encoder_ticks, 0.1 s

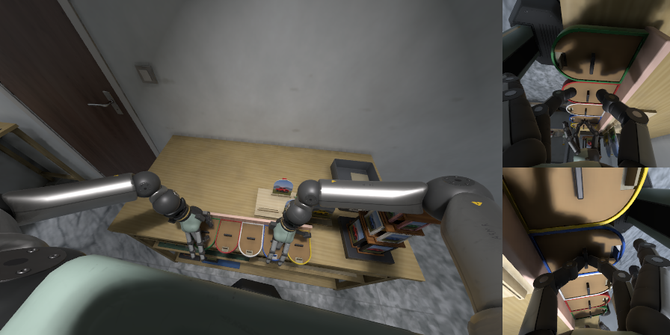R joints 73 26 -109 109 -59 -13 -16, 351 -37 34, -13 20 -97, -99 -8 12, 0, tips 0 -10 143, 23 77 145, 0 7 147, -23 78 145. L joints 35 73 -67 127 -56 -14 -48, 327 231 70, 2 -38 -93, 100 5 0, 30, tips 0 25 145, 23 -99 132, 0 -23 147, -23 -102 129. Torso joints 823. Base. Head 11 50. Camera 129 16 746, 63 12 -77, 19 -98 0
2880,2349,807,3294,1377,1895,1870,0,0,-10,143,23,77,145,0,7,147,-23,78,145,2445,2882,1285,3487,1415,1894,1502,30,0,25,145,23,-99,132,0,-23,147,-23,-102,129,823,0,0,2048,2176,2617

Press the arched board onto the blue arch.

2869,2342,802,3279,1384,1894,1861,0,0,9,133,23,77,145,0,-27,125,-23,78,145,2445,2881,1285,3486,1414,1895,1502,30,0,25,145,23,-104,128,0,-24,146,-23,-103,129,823,0,0,2048,2176,2617
